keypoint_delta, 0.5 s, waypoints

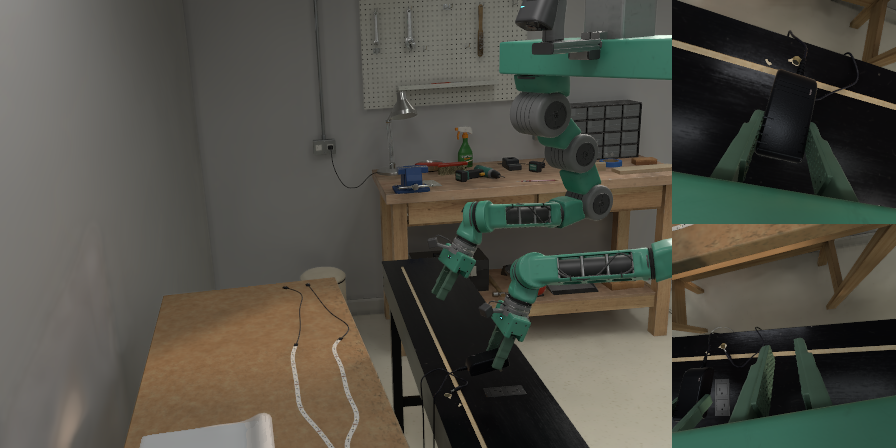R 231 695 1657, -49 86 -11, -21 0 98, 26. L 336 788 1460, -37 93 -2, -7 -1 100, 48. Base. Camera 1633, -2 28 96, 100 6 0

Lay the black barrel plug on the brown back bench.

R502509486503500496501500496 L483386442467487471516505507 B500500500
